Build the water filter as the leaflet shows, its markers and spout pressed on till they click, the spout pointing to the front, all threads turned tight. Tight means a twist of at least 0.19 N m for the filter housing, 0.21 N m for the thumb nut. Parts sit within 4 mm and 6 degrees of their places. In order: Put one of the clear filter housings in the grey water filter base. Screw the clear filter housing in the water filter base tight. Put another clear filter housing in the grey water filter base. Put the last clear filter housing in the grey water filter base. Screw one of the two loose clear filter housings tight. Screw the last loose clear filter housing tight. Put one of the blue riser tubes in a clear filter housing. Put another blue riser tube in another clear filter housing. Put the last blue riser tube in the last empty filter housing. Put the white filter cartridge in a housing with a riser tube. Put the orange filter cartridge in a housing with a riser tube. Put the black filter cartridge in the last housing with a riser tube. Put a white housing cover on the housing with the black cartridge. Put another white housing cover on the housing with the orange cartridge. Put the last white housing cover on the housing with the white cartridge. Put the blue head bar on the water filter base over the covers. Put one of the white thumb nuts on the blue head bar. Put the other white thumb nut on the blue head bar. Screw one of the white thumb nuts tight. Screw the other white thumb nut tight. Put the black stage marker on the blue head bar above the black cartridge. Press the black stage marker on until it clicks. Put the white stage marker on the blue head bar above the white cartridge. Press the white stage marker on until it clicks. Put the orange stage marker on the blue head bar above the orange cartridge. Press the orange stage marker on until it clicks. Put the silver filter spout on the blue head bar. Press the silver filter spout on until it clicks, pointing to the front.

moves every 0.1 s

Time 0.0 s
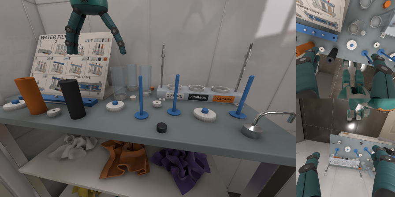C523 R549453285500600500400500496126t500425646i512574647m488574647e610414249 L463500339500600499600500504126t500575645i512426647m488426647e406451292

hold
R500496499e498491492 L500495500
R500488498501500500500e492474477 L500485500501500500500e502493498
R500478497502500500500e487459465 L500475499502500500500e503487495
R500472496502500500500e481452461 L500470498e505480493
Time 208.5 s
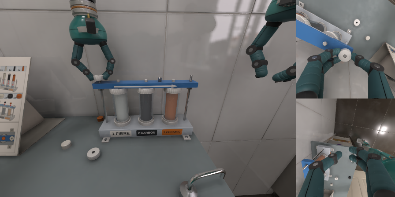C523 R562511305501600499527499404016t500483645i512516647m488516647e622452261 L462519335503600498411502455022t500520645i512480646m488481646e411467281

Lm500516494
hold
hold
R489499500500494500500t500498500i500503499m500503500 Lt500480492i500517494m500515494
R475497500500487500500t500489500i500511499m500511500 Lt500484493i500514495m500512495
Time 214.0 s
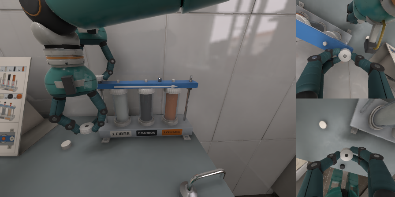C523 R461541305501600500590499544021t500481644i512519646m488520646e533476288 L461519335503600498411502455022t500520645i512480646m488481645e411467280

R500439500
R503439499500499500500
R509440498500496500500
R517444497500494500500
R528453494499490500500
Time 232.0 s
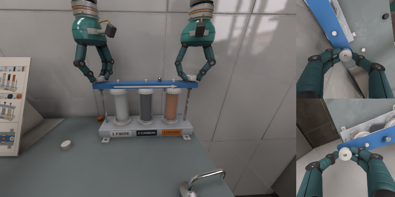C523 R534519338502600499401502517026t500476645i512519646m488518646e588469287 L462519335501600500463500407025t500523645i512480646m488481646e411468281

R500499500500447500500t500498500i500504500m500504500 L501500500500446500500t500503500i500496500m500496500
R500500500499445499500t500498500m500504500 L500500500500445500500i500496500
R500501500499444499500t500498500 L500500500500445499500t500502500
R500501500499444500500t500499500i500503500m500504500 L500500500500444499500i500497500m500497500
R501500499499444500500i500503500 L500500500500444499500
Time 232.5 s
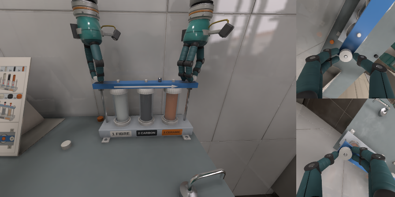C523 R535519338502600499435500424033t500473645i512523646m488523646e588469287 L462519335501600500561500421033t500526645i512476646m488476646e411468281

R501500499500445500500i500503500m500503500 L500500500499445500500i500498500
R500500500500445500500 L500499500499445500500m500498500
R500500500500444499500 L500499500500444500500t500501500
R500499500500444499500i500501500 L500500500500444500500
R500499500499445500500t500499500 L500500500500445499500
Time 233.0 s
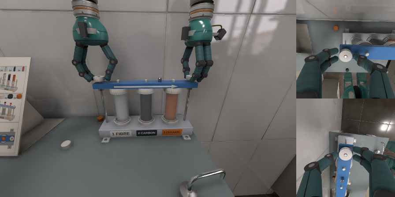C523 R535519338502600500532499405035t500473645i512526646m488526646e589469287 L462519335500600500599500511036t500527645i512474646m488474646e411468281

R500500500499444500500 L500500500500444499500
R500500500499444500500 L500500500500444500500
R500500500500445500500 L500500500499445500500
R500500500500445500500 L500499500499445500500
R500500500500445499500 L500499500500444500500
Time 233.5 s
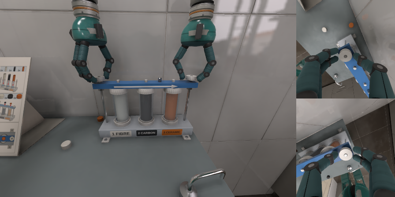C523 R535519338502600500598498478036t500473645i512526646m488526646e589469287 L462519335500600500541500591036t500527645i512474646m488474646e411468281

R500500500499445499500 L500500500500444500500
R499499500499444500500 L499500500500444499500
R500500500499445500500 L500500500500445499500
R500500500500444500500 L500500500500445500500
R500500500500444500500 L500500500499445500500
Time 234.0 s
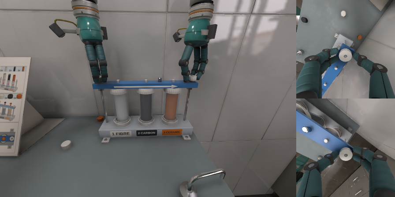C523 R535519338502600500568499573036t500473645i512526646m488526646e588468287 L462519335500600500442500582036t500527645i512474646m488474646e411468281

R500500500499445500500 L500500500499445500500
R500500500499445500500t500504500i500496500m500496500 L500500500500445500500t500496500i500504500m500503500
R500500500499445500500t500505500i500495500m500495500 L500500500500445499500t500495500i500505500m500509500
R500499500500445500500 L500500500500444499500t500495500
R500500500500444500500t500505500i500495500m500495500 L500500500500444500500t500495500i500505500m500504500
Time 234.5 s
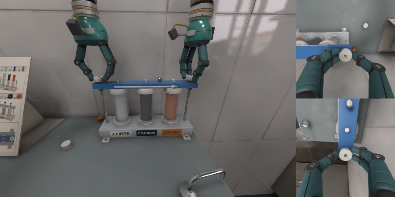C523 R534519338502600500473501596028t500476646i512522646m488521646e589469287 L462519335501600500400501492026t500523646i512479646m488481646e411468281

R501500500500448499500t500499500i500495500m500495500 L500500500500448500500t500501500i500505500m500504500
R501500500500468499500t500499500 L500500500500468500500t500495498i500503499m500503499
R500500501500489500500t500510497i500494498m500494498 Lt500485494i500509496m500511496
Rt500522492i500488495m500487495 Lt500475489i500516493m500517493
Rt500529487i500482492m500482492 L500499500500500499500t500473488i500518493m500519492
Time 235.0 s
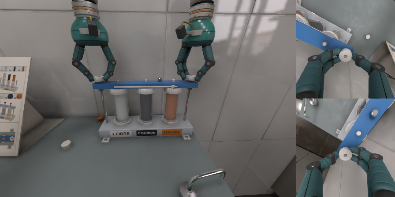C523 R535519338502600500438501578023t500478645i512518646m488518646e589469287 L462519335500600500411500455022t500521645i512481646m488482646e411467281

hold
Ri500481493m500482493 L501499500500500500500t500475489m500519493
R499499500500504500500t500527488 L501499500500504500500
R499500500500523500500 L501499500500523500500i500518493
R499500500500543500500 L501499500500544500500
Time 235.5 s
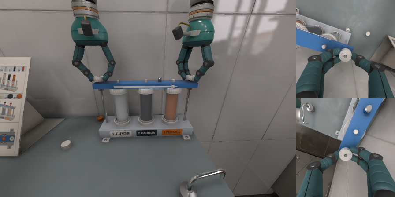C523 R535520338502600499457501590022t500479645i512518646m488518646e589469287 L462519335501600500403501477021t500521645i512482646m488482646e411468281

R500500500501553500500 L501499500500554501500
R500500500501556500500 L501499500500556501500
R500500501501555501500 L500499499500555500500
R500500501501555501500 L500499499500555500500
R500500500501555500500 L500499499501555501500
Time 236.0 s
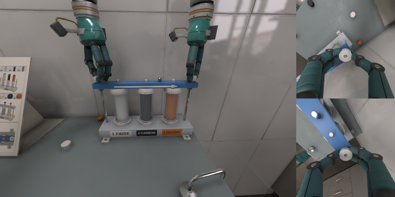C523 R535520338502600500556499583022t500479645i512518646m488518646e589469287 L462519335501600500431501572021t500521645i512482646m488482646e411468281

R500500500500555500500 L500499499501555501500
R500500500500555500500 L500499499500555501500
R500500500501556500500 L500499500500555501500
R500500500501556500500 L499499500500556500500
R500500500501555501500 L499499500500555500500
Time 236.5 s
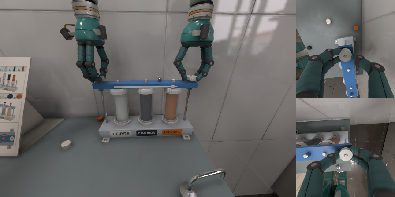C523 R534520338502600499600498495022t500479645i512518646m488518646e588469287 L462520335501600500526500597021t500521645i512482646m488482646e411468281

R500500500501556501500 L499499500501556501500
R500500500501556500500 L499499500501556501500
R500500500500555500500 L499499500501556500500
R500500500500555500500 L499499500501555500500
R500500499501556500500 L499499500501555500500
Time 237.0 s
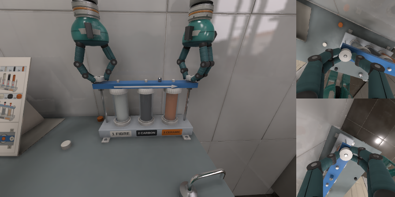C523 R535520338502600499547498412022t500479645i512518646m488518646e588469287 L462520335501600500596499527021t500521645i512482646m488482646e411468281

R500500499501555500500 L499499501500555500500
R500500500501556501500 L499499501500556500500
R499500500501556501500 L499499501501555500500
R499500499500555500500 L499499501501555500500
R499500500500555500500 L500499501501556500500
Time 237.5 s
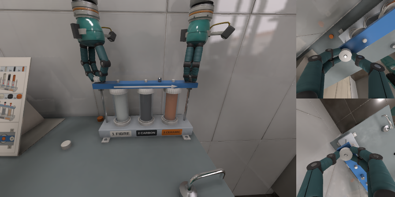C523 R535520338502600499447500415022t500479645i512518646m488518646e588469287 L462520335500600500572500431021t500521645i512482646m488482646e411468281

R499500500501555500500 L500499501501556500500
R499499500501555500500 L500499501500555500500
R499499500501556500500 L500499501500555500500
R499500500501556500500 L500499501500556500500
R499499500501555500500 L501499501501556500500
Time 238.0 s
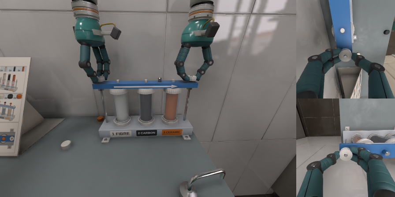C523 R535520338502600499400502501022t500479645i512518646m488518646e588469287 L462520335500600500478500402021t500521645i512482646m488482646e411468281

R499499500501552500500 L501499501500552500500m500520492
R499499500501533500500 L501499501500533500500
R499499501500512500500
L501499500500502499500
hold
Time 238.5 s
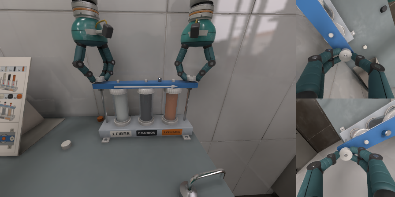C523 R535520338502600499408502540022t500479645i512518646m488518646e588469288 L462520335501600500442500419021t500521645i512482646m488483646e411468281

hold
R500500500500500500500
hold
Rt500526488i500481492m500481492
hold
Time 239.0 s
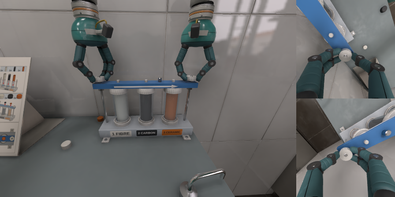C523 R535520338502600499409502540022t500479645i512518646m488518646e589469287 L462520335501600500442500419021t500521645i512482646m488483646e411468281

Rt500522491i500484494m500483494 Lt500479491i500515495m500517493
R500500500500499500500t500510497i500493498m500493498 Lt500491497i500506498m500507498
R499499500501497501500t500499500i500501500m500501500 L501498500500498501500t500501500i500499500m500499500
R500500500501480500500t500498500i500502500m500502500 L501499500500481501500t500502500i500498500m500498500
R500500500500459500500t500498499i500503500m500503500 L501499500500459500500t500502500i500497500m500497500
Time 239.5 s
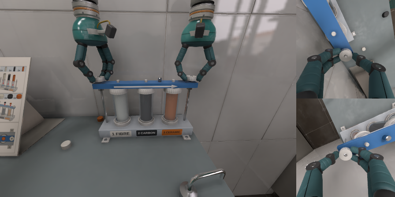C523 R535520338501600500402501520027t500476646i512520646m488520646e589469287 L462519335500600500459500409026t500524645i512480646m488480646e411468281

R500500500499448499500t500497500i500504500m500504500 L500499500500447500500t500503500i500496500m500496500
R500500501499445499500t500496500i500505500m500506500 L500500500500445500500
R500500501500444500500i500505500m500505500 L500501500500445500500m500498500
R500500500500444500500t500499500 L500501500500444499500i500498500m500497500
R500499499500445500500 L500500500500444499500i500498500m500497500
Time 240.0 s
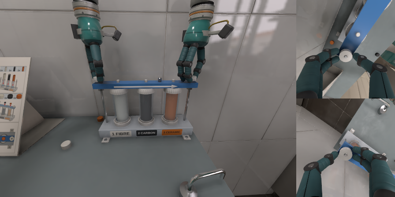C523 R535520338501600500432501427036t500472645i512526646m488526646e589469287 L462519335500600500557500418033t500526645i512476646m488477646e411468281

R500499500500444499500 L499499500500444500500
R500499500500444499500 L499499500500444500500
R500500500499445499500 L500500500500445500500m500499500
R500500500499445500500 L500500500500445500500t500501500i500499500
R500500500500444500500 L500500500500445500500
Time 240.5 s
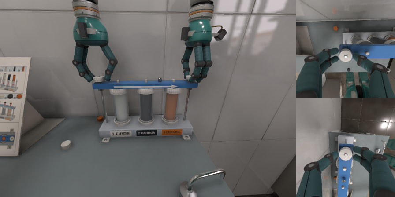C523 R535520338501600499528499404036t500473645i512526646m488526646e588469287 L462519335500600500600500507035t500527645i512475646m488474646e411468281

R500500500500444500500 L500500500500444500500
R500500500500445500500 L500500500500445500500
R500500500500445500500 L500500500500445500500
R500500500500444499500 L500500500500444500500
R500500500500445499500 L500500500500445500500
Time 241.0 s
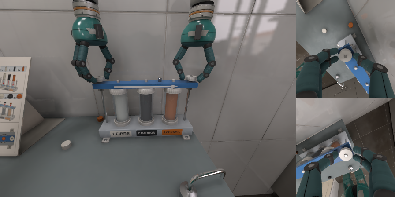C523 R535520338502600500597498475036t500473645i512526646m488526646e589469287 L462519335500600500545500589036t500527645i512474646m488474646e411468281

R500500500500445500500 L500500500500445500500
R500500500499445500500 L500499500500445500500
R500500500499444499500 L500499500500444500500
R500499500500445500500 L500500500500445500500
R500500500500445500500 L500501500500444500500
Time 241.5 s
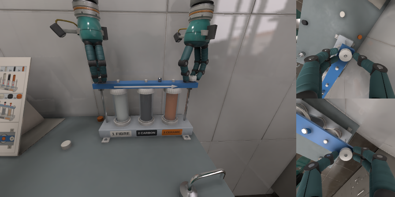C523 R535520338501600500571499570036t500473645i512526646m488526646e589469287 L462519335500600500447500585036t500527645i512474646m488474646e411468281

R500500500500445500500 L500500500500445500500
R500500500500444499500t500502500i500498500m500498500 L500500500500444500500t500498500i500501500m500502500
R500500500500445499500t500505500i500495500m500495500 L500500500500445500500t500490500i500509500m500505500
R500500500499444500500 L500500500500444500500t500495500
R500500500499444500500t500505500i500496500m500495500 L500500500501444500500t500495500i500504500m500505500
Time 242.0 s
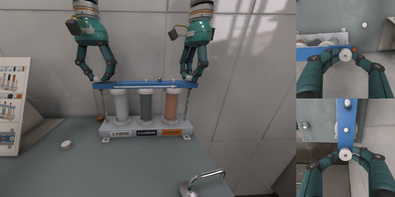C523 R534520338501600499476501597029t500476646i512522646m488522646e589469287 L462519335500600500400500497026t500523646i512480646m488478646e412467281

R501500500500446500500t500499500i500496500m500495500 L500500500500446500500t500502500i500501500m500505500
R501500500500463500500t500500499i500496500m500495500 L500500500500463500500i500499500m500505500
R500500501500485500500t500503499i500499500m500499500 L501500500500485500500t500491497i500506498m500505498
Rt500513497i500493498m500493498 Lt500480493i500514496m500511496
Rt500519494i500488496m500489496 Lt500479493
